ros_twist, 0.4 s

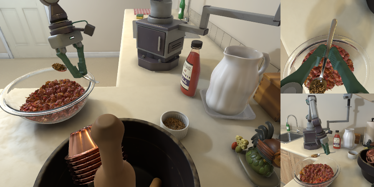R 502 67 162, -3 29 -96, 96 27 5, 7. Camera 732 530 432, -60 -54 -59, -67 74 1

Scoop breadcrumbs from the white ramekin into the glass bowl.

twist: {linear: {x: 0.031, y: -0.012, z: -0.011}, angular: {x: 0.54, y: -0.40, z: 0.03}}
gripper: {position: 0.000}
